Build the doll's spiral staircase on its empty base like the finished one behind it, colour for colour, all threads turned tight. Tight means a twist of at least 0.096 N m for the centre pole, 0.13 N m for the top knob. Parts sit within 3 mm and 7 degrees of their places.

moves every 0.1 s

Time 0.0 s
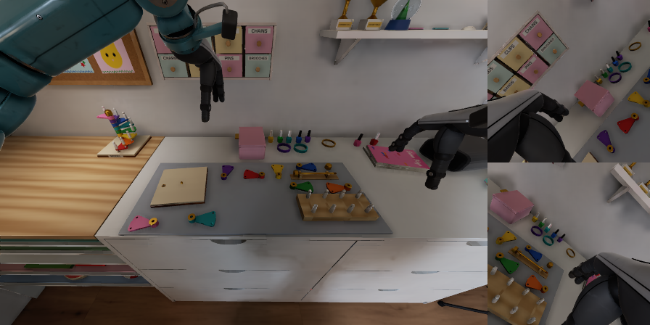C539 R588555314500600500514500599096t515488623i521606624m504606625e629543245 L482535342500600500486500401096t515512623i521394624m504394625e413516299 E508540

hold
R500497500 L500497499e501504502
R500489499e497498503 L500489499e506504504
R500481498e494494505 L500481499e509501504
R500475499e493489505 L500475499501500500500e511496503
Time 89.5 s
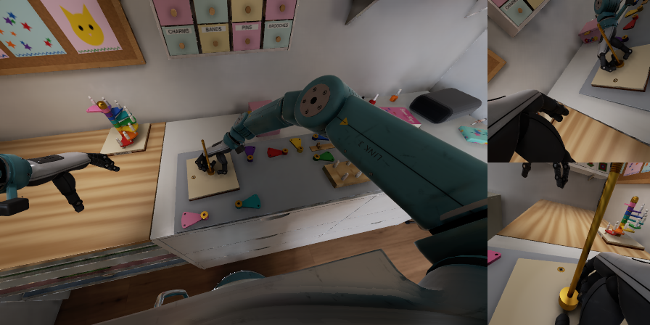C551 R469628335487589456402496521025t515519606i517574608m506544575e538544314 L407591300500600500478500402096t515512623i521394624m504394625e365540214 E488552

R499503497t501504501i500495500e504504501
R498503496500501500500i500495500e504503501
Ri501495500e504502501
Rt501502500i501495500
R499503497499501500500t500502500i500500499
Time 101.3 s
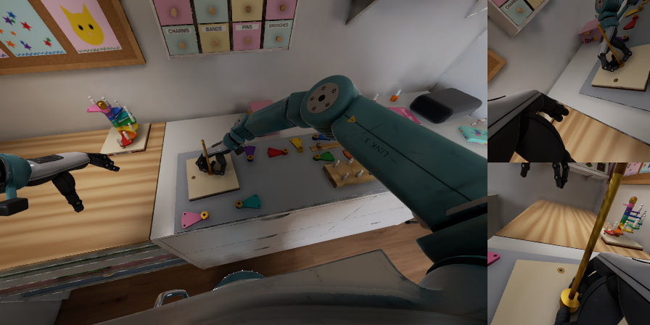C551 R469628334486589457403495523015t517526606i517569608m506544573e542545314 L407590300500600500478500402096t515512623i521394624m504394625e365540213 E488552

R501503498500505500500
R500503498500513500500t500503500
R500503498499527500500t500500499i500497499m500500501
R501503498499539500500t500502499i501494498m500500499
R501503498499544500500t500505498i501492497m500500497
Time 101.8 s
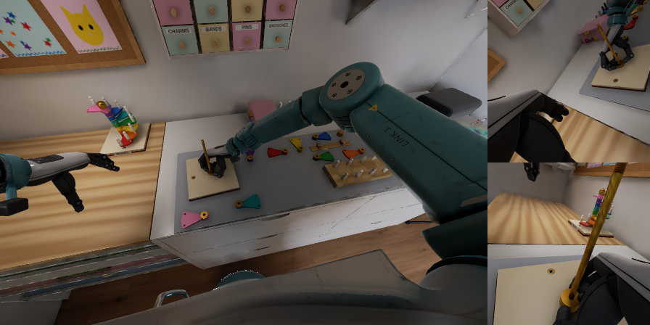C551 R468628335470589465418495556013t517528606i517567608m506544572e551540316 L407590300500600500478500402096t515512623i521394624m504394625e365540213 E488552

R502503497499544500500t500506498
R502503497500544500500t501507498m500500497e522532496
R502502498500544500500m500500497
R502502498500545500500i501492497m501500497e490530494
R502502498500545500500t500505498m501500497
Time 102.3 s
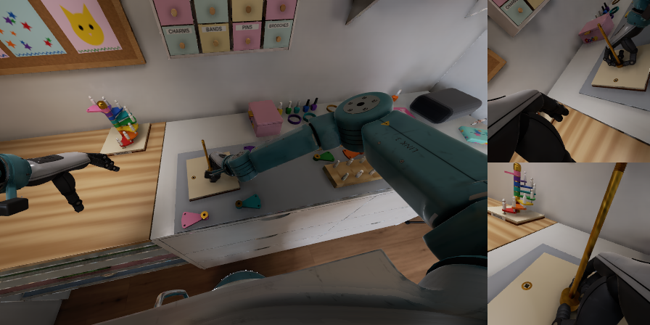C551 R468628335454589496483495599011t519529606i517567608m506544568e559554315 L407590300500600500478500402096t515512623i521394624m504394625e365540213 E488552

R501502498500544500500
R501502498500544500500t499505498m500500497e466538484
R501502498500545500500
R501502498500545500500
R500501498500545500500m500501498e452528469
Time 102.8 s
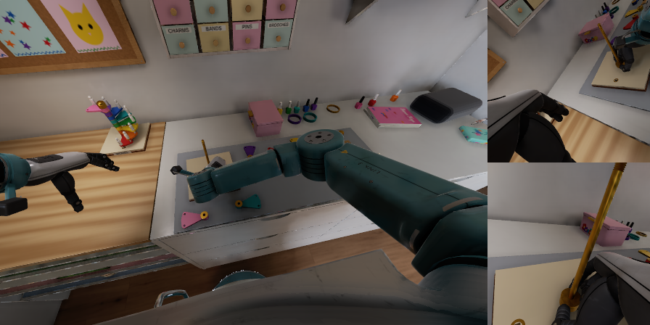C551 R468628336465589530559496581012t519528606i517566607m507544564e539570306 L407590300500600500478500402096t515512623i521394624m504394625e365540213 E488552

R501502497500537500500e461526468
R502502497500520500500
hold
hold
Rt499505498i501495498
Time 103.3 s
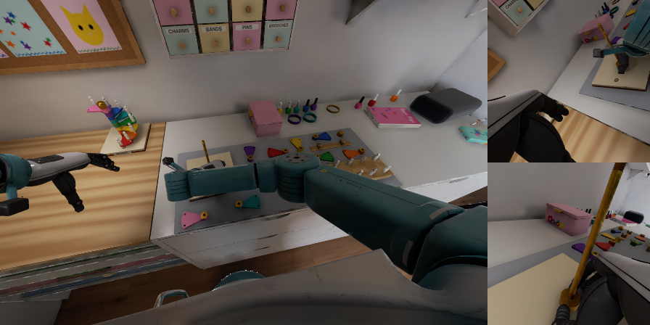C551 R468628336477589540582496557012t519528606i518566607m507545562e529576298 L407591300500600500478500402096t515512623i521394624m504394625e365540213 E488552

R501501498500500499500t499502499i500498499
Rt500499500i500501500
R501501498500499500500
Rt499498500i500502500
R500499499500498500500t499497501i500502500
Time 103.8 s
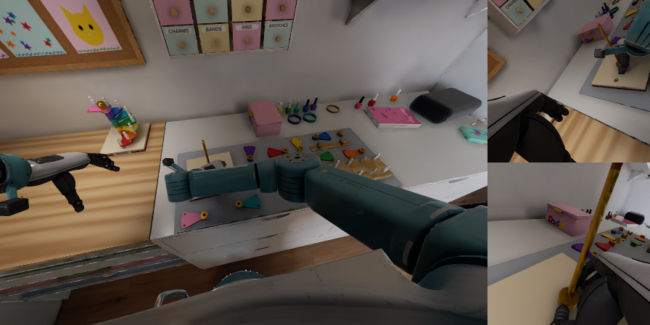C551 R469628336477589540582496558015t520527606i518568608m507545562e530576299 L407591300500600500478500402096t515512623i521394624m504394625e365540213 E488552

R500498500500497500500t498494502i499505500m500500501
R500497501501493500500t497492500i499506500m500499505
R500498502501477500500t498494501i499504500m500499506
R501498501500459500500t499498499m500500506
R502499501499450500500m500500506e560483525
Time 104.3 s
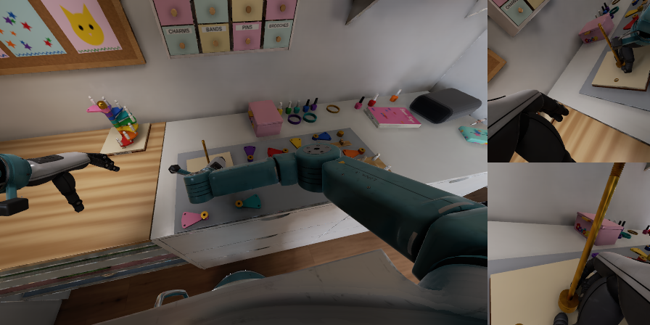C551 R468627336463589527550495586025t517519607i516574608m507544569e542575304 L407590300500600500478500402096t515512623i521394624m504394625e365540213 E488552

R501500501499448500500m500500505
R500500501500448501500m500499504e553473516
R500499501500448501500
R500499501499447500500e528463512
R499500501499449500500
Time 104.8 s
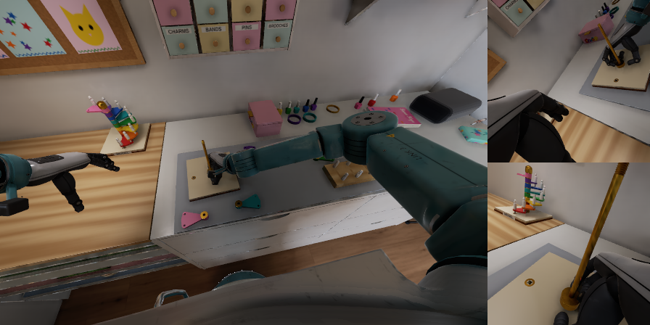C551 R468628334458589485458496591024t517520606i516574608m507543573e565560313 L406590300500600500478500402096t515512623i521394624m504394625e365540213 E488552

R498499501499457501500
R497499502499465502500m499501502
R497498503500469502500e446449504
R498498504501468501500m499501503e449474498
R499500502500464499500e460502494
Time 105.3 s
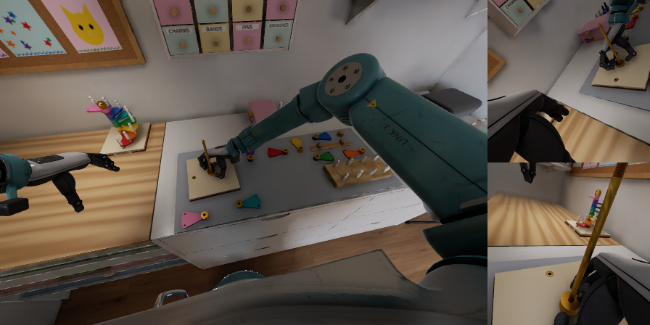C551 R468627335474589462412494547024t517520606i516574608m506544575e548537316 L407591300500600500478500402096t515512623i521394624m504394625e366540214 E488552

R500502500500463499500e470523493
R501502498499476499500m500500499
hold
Rm501499500
R500501499500500500500
